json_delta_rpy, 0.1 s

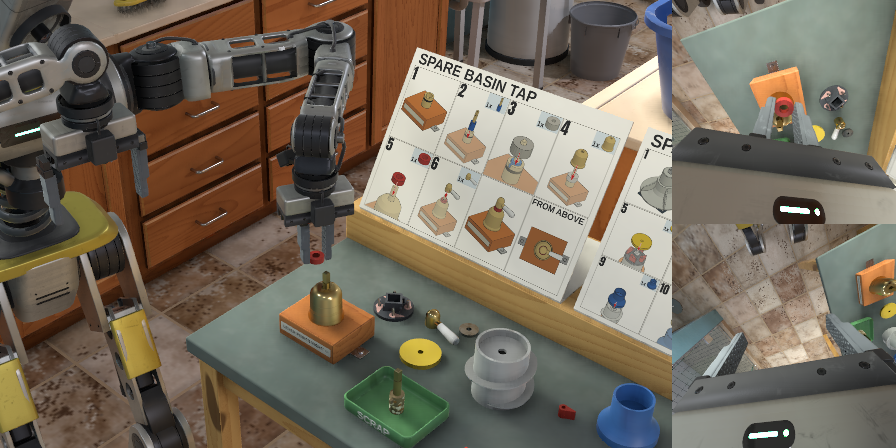R 341 -6 341, 0 0 -100, 0 100 0, 110. L 359 324 135, 0 0 -100, 27 96 0, 25. Base. Camera 1459 -408 1052, -69 48 -55, 57 82 0

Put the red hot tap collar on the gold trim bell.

{"left": {"position": {"x": 9.4, "y": -1.9, "z": 5.1}, "rotation": {"roll": -0.1, "pitch": 0.1, "yaw": -0.7}, "grip": 0.00}}
